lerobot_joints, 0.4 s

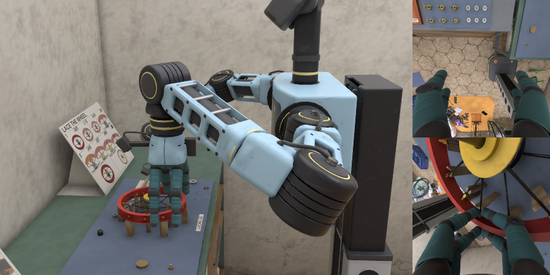R joints 88 51 -113 86 -59 81 -109, 403 -237 87, -46 29 -83, 56 -63 -53, 0, tips 19 -10 130, 19 7 130, -19 6 130, -19 -6 130. L joints 98 88 -71 127 -72 112 -47, 331 340 334, 0 0 -100, 0 -100 0, 112, tips 19 66 131, 19 -66 131, -19 -66 131, -19 66 131. Torso joints 752. Base. Camera 201 1058 683, 8 -95 -30, -100 -8 -2
{"right_j1.pos": 87.7, "right_j2.pos": 51.4, "right_j3.pos": -113.5, "right_j4.pos": 85.6, "right_j5.pos": -58.7, "right_j6.pos": 80.7, "right_j7.pos": -109.0, "right_grip.pos": 0, "right_thumb_x.pos": 19.0, "right_thumb_y.pos": -9.6, "right_thumb_z.pos": 130.1, "right_index_x.pos": 18.6, "right_index_y.pos": 7.0, "right_index_z.pos": 130.1, "right_middle_x.pos": -18.6, "right_middle_y.pos": 6.4, "right_middle_z.pos": 129.7, "right_ring_x.pos": -18.6, "right_ring_y.pos": -6.2, "right_ring_z.pos": 129.6, "left_j1.pos": 98.4, "left_j2.pos": 87.9, "left_j3.pos": -70.6, "left_j4.pos": 127.1, "left_j5.pos": -72.2, "left_j6.pos": 111.7, "left_j7.pos": -47.4, "left_grip.pos": 100, "left_thumb_x.pos": 18.6, "left_thumb_y.pos": 66.1, "left_thumb_z.pos": 131.0, "left_index_x.pos": 18.6, "left_index_y.pos": -66.1, "left_index_z.pos": 131.0, "left_middle_x.pos": -18.6, "left_middle_y.pos": -66.1, "left_middle_z.pos": 131.0, "left_ring_x.pos": -18.6, "left_ring_y.pos": 66.1, "left_ring_z.pos": 131.0, "t1.pos": 751.8, "forward.pos": 0.0, "left.pos": 0.0, "turn_left.pos": 0.0}

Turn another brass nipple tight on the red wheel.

{"right_j1.pos": 94.3, "right_j2.pos": 51.9, "right_j3.pos": -116.8, "right_j4.pos": 96.9, "right_j5.pos": -70.1, "right_j6.pos": 77.1, "right_j7.pos": -89.8, "right_grip.pos": 3, "right_thumb_x.pos": 19.0, "right_thumb_y.pos": -11.8, "right_thumb_z.pos": 130.2, "right_index_x.pos": 18.6, "right_index_y.pos": 9.3, "right_index_z.pos": 130.4, "right_middle_x.pos": -18.6, "right_middle_y.pos": 8.5, "right_middle_z.pos": 129.8, "right_ring_x.pos": -18.6, "right_ring_y.pos": -9.3, "right_ring_z.pos": 129.7, "left_j1.pos": 98.4, "left_j2.pos": 88.0, "left_j3.pos": -70.6, "left_j4.pos": 127.1, "left_j5.pos": -72.2, "left_j6.pos": 111.7, "left_j7.pos": -47.4, "left_grip.pos": 100, "left_thumb_x.pos": 18.6, "left_thumb_y.pos": 66.1, "left_thumb_z.pos": 131.0, "left_index_x.pos": 18.6, "left_index_y.pos": -66.1, "left_index_z.pos": 131.0, "left_middle_x.pos": -18.6, "left_middle_y.pos": -66.1, "left_middle_z.pos": 131.0, "left_ring_x.pos": -18.6, "left_ring_y.pos": 66.1, "left_ring_z.pos": 131.0, "t1.pos": 751.8, "forward.pos": 0.0, "left.pos": 0.0, "turn_left.pos": 0.0}
